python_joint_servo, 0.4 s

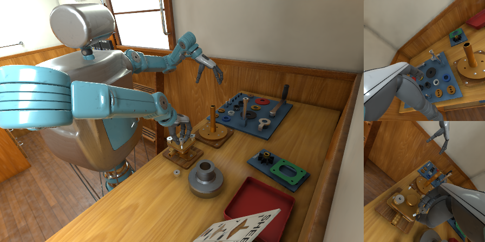R joints 127 30 -126 123 -101 26 -147, 413 -33 961, 0 0 -100, 41 91 0, 15, tips 15 31 124, 24 60 125, 5 61 125. L joints 36 67 -1 130 64 -96 37, 441 356 1041, 0 0 -100, -100 0 0, 96, tips 15 12 123, 21 -106 124, 4 -106 125. Torso joints 277. Base. Camera 630 -548 1397, -31 78 -54, 95 31 -9
right.servo_j([2.216, 0.525, -2.200, 2.145, -1.767, 0.459, -2.562])
right.gripper.move(0.015)
right.move_thumb(0.015, 0.031, 0.124)
right.move_index(0.024, 0.060, 0.125)
right.move_middle(0.005, 0.061, 0.125)
left.servo_j([0.621, 1.161, -0.026, 2.264, 1.125, -1.667, 0.639])
left.gripper.move(0.096)
left.move_thumb(0.015, 0.012, 0.123)
left.move_index(0.021, -0.106, 0.124)
left.move_middle(0.004, -0.106, 0.125)
torso.move(0.277)
base.move(0.000, 0.000, 0.000)

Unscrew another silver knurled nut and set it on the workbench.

right.servo_j([2.185, 0.605, -2.112, 2.261, -2.060, 0.729, -2.036])
right.gripper.move(0.000)
right.move_thumb(0.019, 0.062, 0.111)
right.move_index(0.021, 0.045, 0.119)
right.move_middle(0.005, 0.045, 0.117)
left.servo_j([0.614, 1.160, -0.024, 2.263, 1.122, -1.663, 0.637])
torso.move(0.278)
